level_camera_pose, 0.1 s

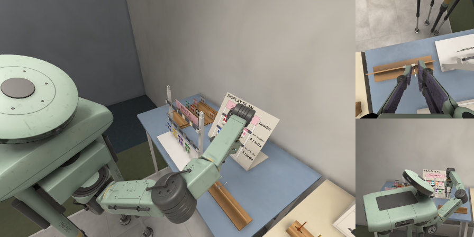R 130 580 438, -33 93 -13, -31 2 95, 14. Base. Camera 747, -4 60 80, 100 7 0
R532645360467593487469502595014 B500500500

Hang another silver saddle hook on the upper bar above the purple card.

R537655361468593482454501589014
